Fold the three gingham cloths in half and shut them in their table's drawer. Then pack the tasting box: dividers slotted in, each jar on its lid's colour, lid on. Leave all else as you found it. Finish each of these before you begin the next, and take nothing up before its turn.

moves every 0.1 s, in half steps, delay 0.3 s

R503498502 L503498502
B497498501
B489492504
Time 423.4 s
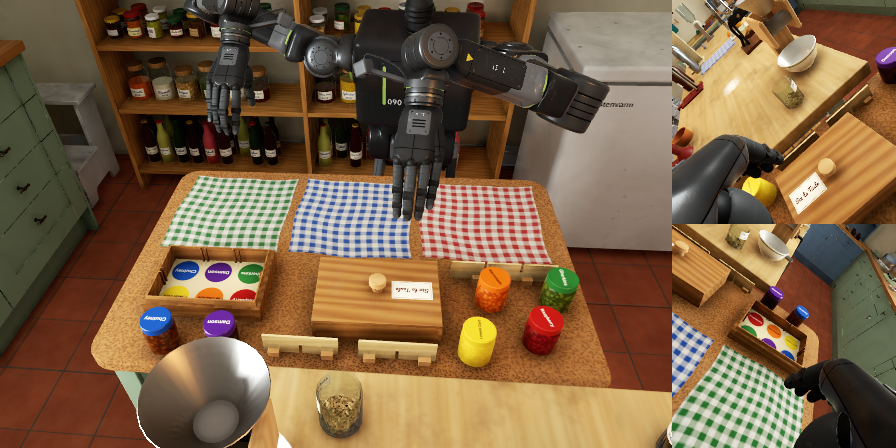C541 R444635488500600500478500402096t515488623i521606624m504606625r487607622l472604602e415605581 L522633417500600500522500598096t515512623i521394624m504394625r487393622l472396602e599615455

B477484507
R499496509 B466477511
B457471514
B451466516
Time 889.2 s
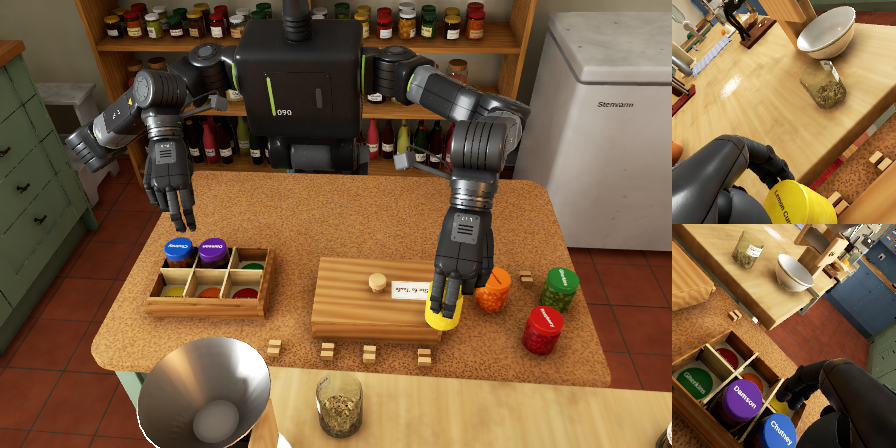C541 R423652431501600495515495401063t515508625i524585626m507586626r490540566l478539560e362650487 L532649375500600500529500596045t516485624i524425625m506424625r490457556l478458551e571630464

R451494552492484497500 L414490524500514500500e472492488
R457496546494486499500 L417492524500514500500
R462498542496488500500 L420494523500512500500
R463498541497488498500 L419496525502512501500
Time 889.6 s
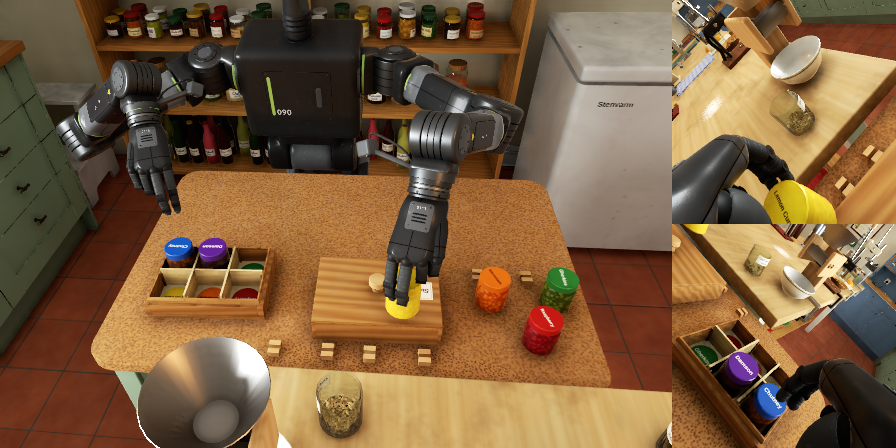C541 R413651441504599490526489404063t515508625i524585626m507586626r490540566l478539560e351651501 L516647379500600500537500593045t516485624i524425625m505425625r490457556l478458551e567629462

R464500539497488498500 L420498523502512501500
R464500539495490497500 L420496523499514502500t501467491
R467502538494490499500 L419496525499514502500
R468500536496490500500 L419496525499512502500
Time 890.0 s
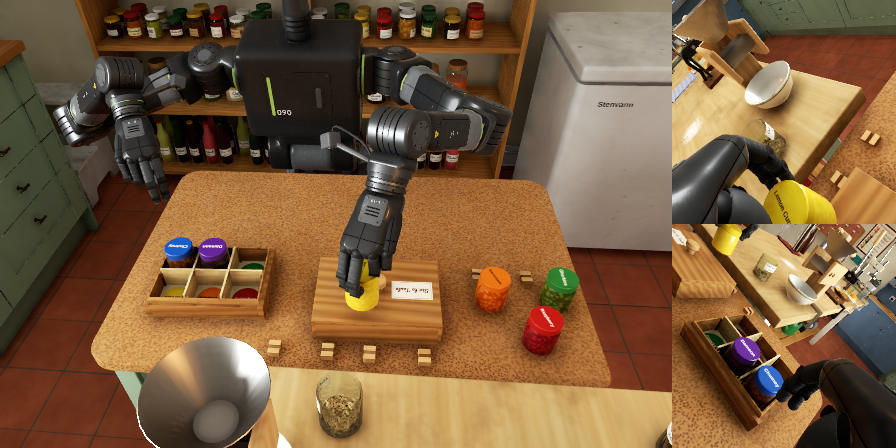C541 R405651449506599487534485407063t515508625i524585626m507586626r490540566l478539560e343651515 L500647383500600500544499590045t516485624i524425625m505425625r490457556l478458551e561628459

R469502535496490500500 L421496524500512500500e455490486
R473500532497492498500 L421496521500512500500
R475502529497492498500 L422496522500512500500
R480500525498494499500 L420496523499512502500
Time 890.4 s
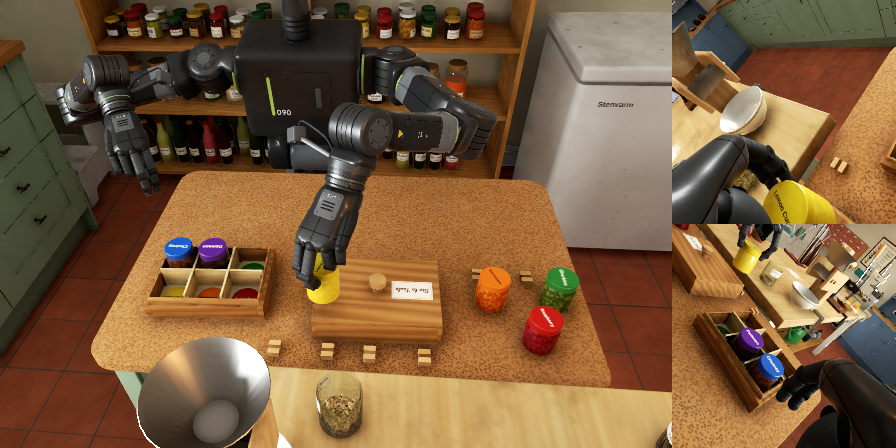C541 R400652455508598484539482410063t515508625i524585626m507586626r490540566l478539560e338648531 L486647387500600500551500586045t515485624i524425625m505425625r490457556l478458551e553628456

R483500523497494501500 L421496524499514502500
R489498517 L421496524500512500500
R493496512498498499500 L421498524500512500500
R497498505 L419496525500512500500e437488496
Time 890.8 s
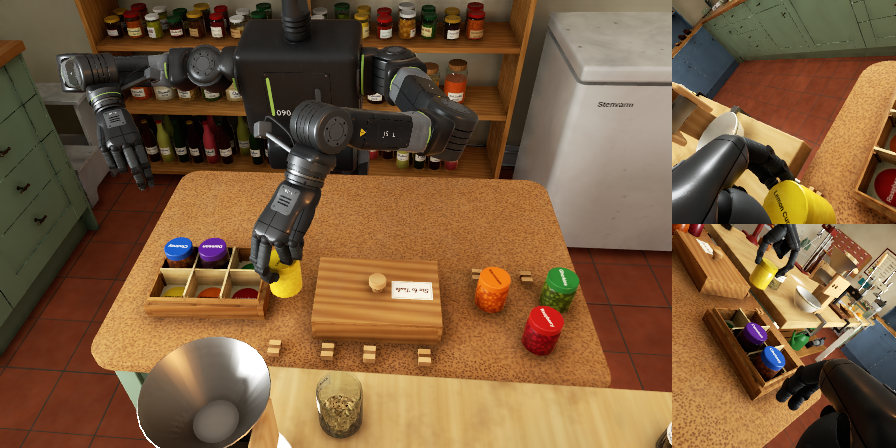C541 R394652460509598482544480412063t515508625i524585626m507586626r490540566l478539560e335636549 L469647391500600500558500581045t514485624i524425625m505425625r490457556l478458551e544627454

L418498522499512502500e442488499
L416496525499512502500
L416500525497514501500
L416500525498514499500
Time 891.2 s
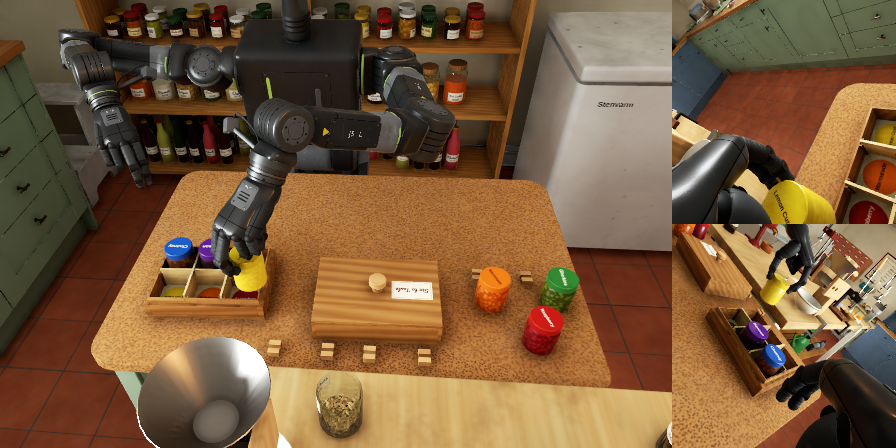C541 R392652462510598482545479413063t515508625i524585626m507586626r490540566l478539560e337625557 L454647395500600501565499576045t514485624i524425625m505425625r490457556l478458551e534626452

L417502524500512500500
L419504525500510500500
L422506522499510502500e434482515
L430510522e443472516
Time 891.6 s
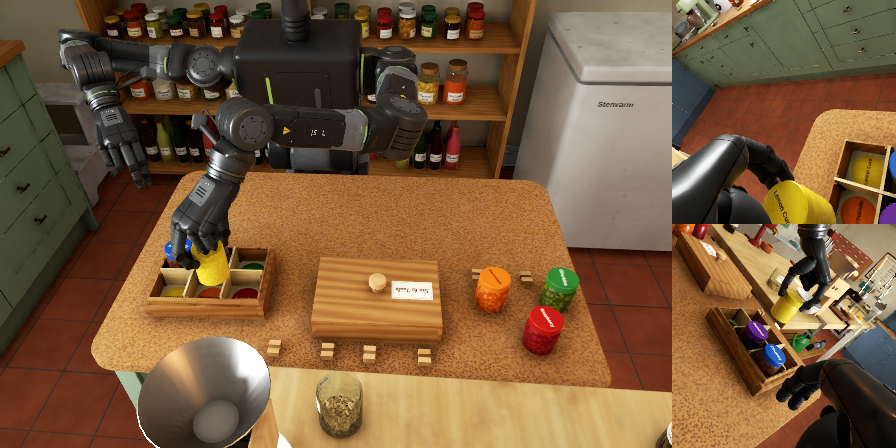C541 R392652462510598482545479413063t515508625i524585626m507586626r490540566l478539560e337625557 L437647399500600500571500570045t514485624i524425625m505425625r490457556l478458551e521624453

L439514518499504502500e449468518
L453524515e458482514
R502496501 L468528510e469494509
L484522507e483506504
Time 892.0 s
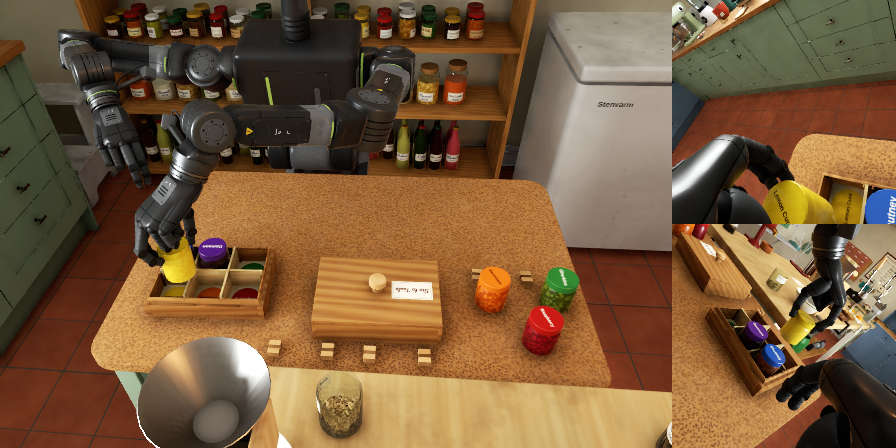C541 R392652462510598482545479413063t515508625i524585626m507586626r490540566l478539560e337624557 L422650403500600500575500566045t514485624i524425625m505425625r490457556l478458551e509622455

hold
hold
L502496504
hold
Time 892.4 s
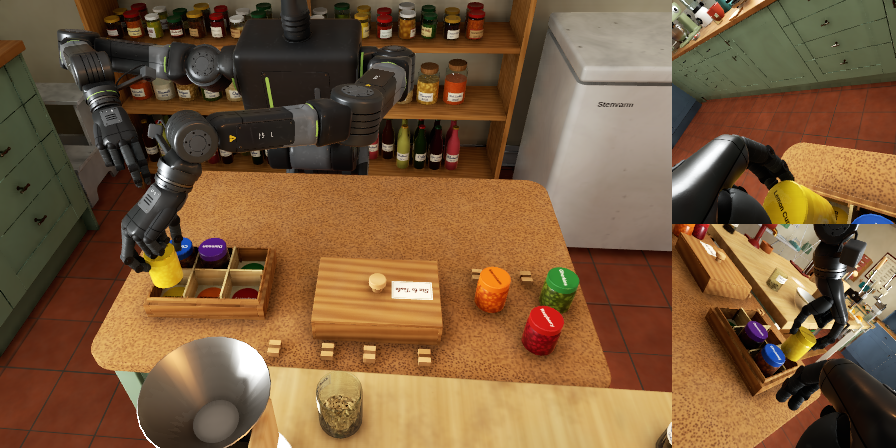C541 R392652462510598482545479413063t515508625i524585626m507586626r490540566l478539560e337624557 L416655405500600500575500566045t514485624i524425625m505425625r490457556l478458551e503620457

hold
hold
R506496501 L506498501
R509496501 L509498501
hold
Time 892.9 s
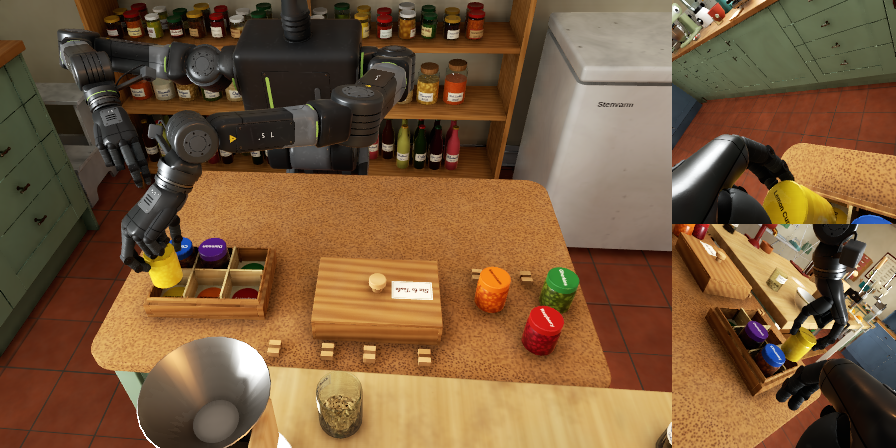C541 R392652462510598482545479413063t515508625i524585626m507586626r490540566l478539560e337624557 L416655405500600500575500566045t514485624i524425625m505425625r490457556l478458551e503620457

hold
hold
hold
L501498506
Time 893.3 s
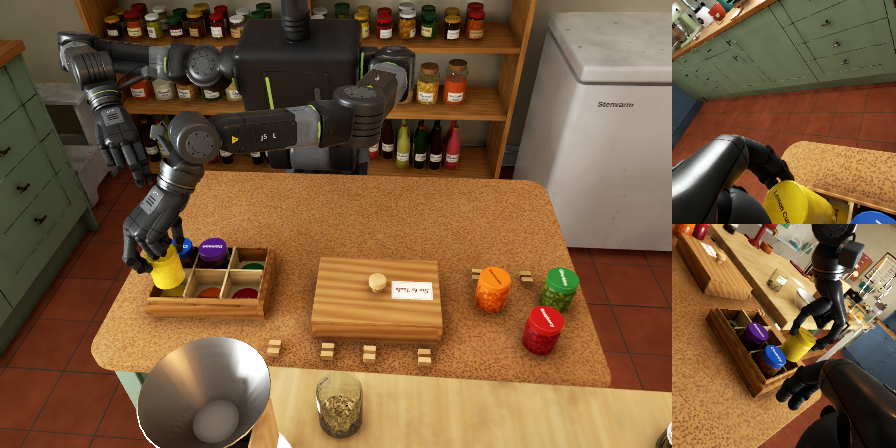C541 R393652462510598482545479413063t515508625i524585626m507586626r490540566l478539560e337625556 L417655404500600500575500566045t514485624i524425625m505425625r490457556l478458551e504620457

L500500504
L500504504
L501506503
L502508504
L503510502
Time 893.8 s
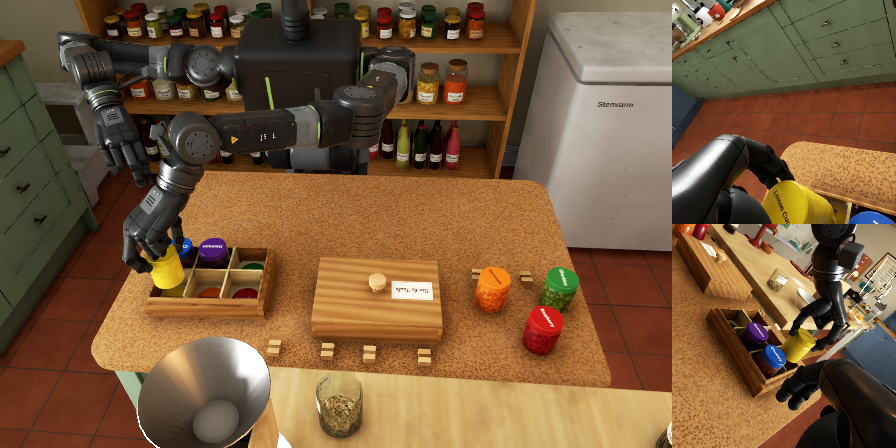C541 R393652462510598482545479413063t515508625i524585626m507586626r490540566l478539560e337625556 L416655405500600500575500566045t514485624i524425625m505425625r490457556l478458551e504621457

L503510502
L503510502
L503508502
L502508504
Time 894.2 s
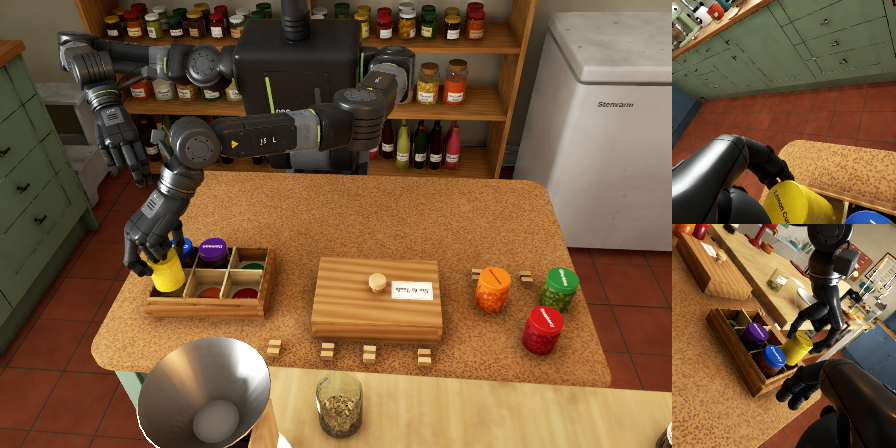C541 R393652462510598482545479413063t515508625i524585626m507586626r490540566l478539560e337626556 L416658405500600500575500566045t514485624i524425625m505425625r490457556l478458551e504622456

L502508504
L501510503
L502510501
L502510501
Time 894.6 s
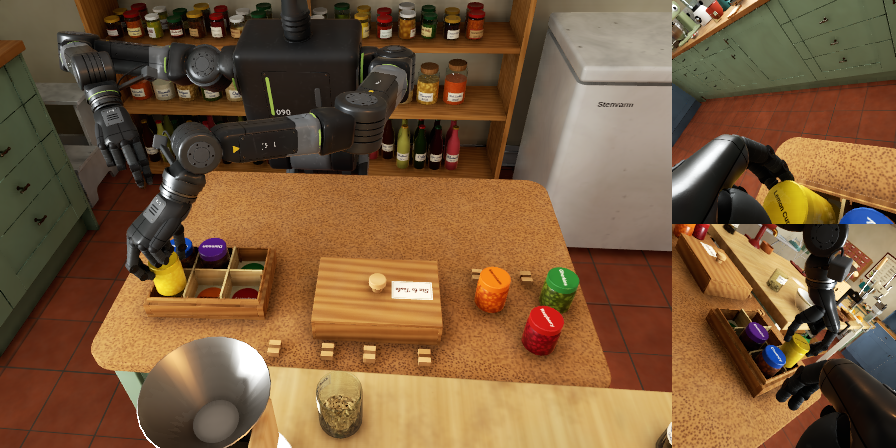C541 R393652462510598482545479413063t515508625i524585626m507586626r490540566l478539560e337626556 L416660405500600500575500566045t514485624i524425625m505425625r490457556l478458551e505623456

L503508502
L503508502
L503508502
L503510502
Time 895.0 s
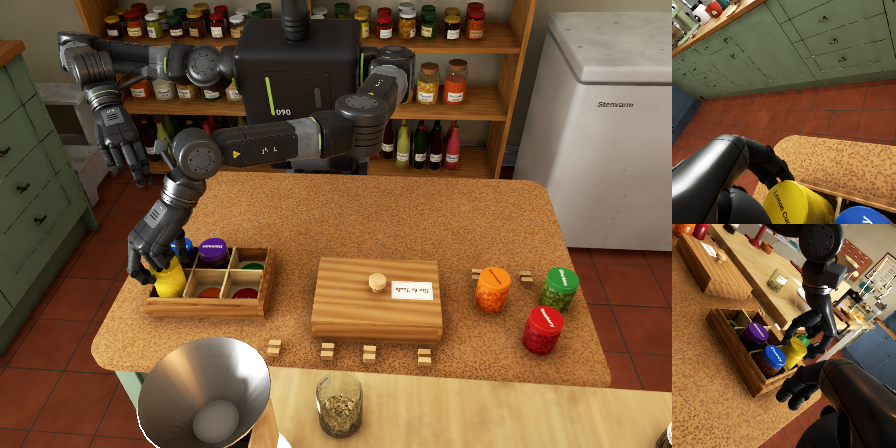C541 R393652462510598482545479413063t515508625i524585626m507586626r490540566l478539560e337626556 L416663405500600500575500566045t514485624i524425625m505425625r490457556l478458551e505625456

L503510502
L503510502
L503508502
L502506501
